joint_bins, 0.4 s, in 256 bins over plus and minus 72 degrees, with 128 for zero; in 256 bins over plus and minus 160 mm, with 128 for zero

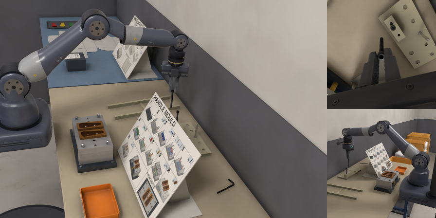R joints 2 60 36 0 84 -70, 691 -19 215, -1 0 -100, 93 -37 -1, 12. Torso joints 595. Base. Camera 159 -1294 899, 32 81 -49, 94 -32 7

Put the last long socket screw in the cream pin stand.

134 145 110 128 129 127 0 128 128 128 128
